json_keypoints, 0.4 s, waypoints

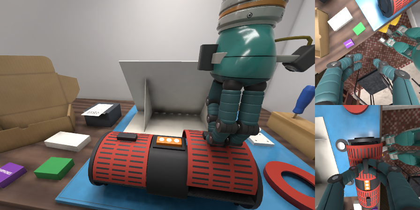R 331 -140 962, -1 1 -100, -95 30 1, 9, tips 0 -17 145, 12 8 146, -12 8 147. L 349 262 1054, -1 -2 -100, -82 -58 2, 25, tips 0 22 145, 12 -20 147, -12 -21 147. Base. Head -9 23. Camera 200 -15 1077, 91 -15 -39, -16 -99 0
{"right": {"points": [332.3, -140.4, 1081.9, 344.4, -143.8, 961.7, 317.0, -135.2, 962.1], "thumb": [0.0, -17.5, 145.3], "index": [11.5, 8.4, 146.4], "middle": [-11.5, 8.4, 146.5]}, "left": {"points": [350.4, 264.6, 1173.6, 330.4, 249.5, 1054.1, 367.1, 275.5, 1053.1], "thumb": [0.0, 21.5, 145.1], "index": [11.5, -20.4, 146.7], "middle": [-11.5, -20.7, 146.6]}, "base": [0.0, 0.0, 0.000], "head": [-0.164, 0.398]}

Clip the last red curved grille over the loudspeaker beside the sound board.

{"right": {"points": [332.3, -145.3, 1076.1, 340.2, -147.4, 956.0, 321.2, -141.4, 956.3], "thumb": [0.0, -2.2, 139.0], "index": [11.5, -1.9, 142.1], "middle": [-11.5, -3.4, 141.5]}, "left": {"points": [350.4, 264.6, 1173.6, 330.3, 249.4, 1054.1, 367.2, 275.5, 1053.1], "thumb": [0.0, 21.6, 145.1], "index": [11.5, -20.4, 146.4], "middle": [-11.5, -21.3, 146.4]}, "base": [-0.1, 0.0, 0.000]}
